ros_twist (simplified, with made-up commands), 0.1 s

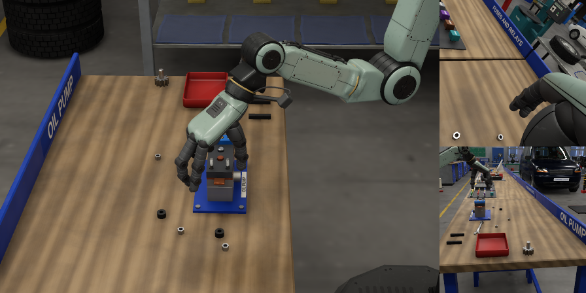R 556 272 977, 0 0 -100, 83 56 0, 100, tips 20 -3 149, 30 116 152, 8 116 150, -13 49 80. Base. Camera 471 1494 1859, 5 -83 -56, -100 -5 -2

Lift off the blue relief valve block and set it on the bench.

twist: {linear: {x: 0.006, y: -0.167, z: -0.003}, angular: {x: -0.01, y: 0.00, z: 0.74}}
gripper: {position: 0.084}
thumb: {thumb_x: 0.001, thumb_y: 0.031, thumb_z: 0.002}
index: {index_x: 0.000, index_y: 0.000, index_z: 0.000}
middle: {middle_x: 0.000, middle_y: -0.038, middle_z: 0.001}
ring: {ring_x: 0.000, ring_y: 0.000, ring_z: 0.000}
cmd_vel: {linear: {x: 0.000, y: 0.000}, angular: {z: 0.00}}
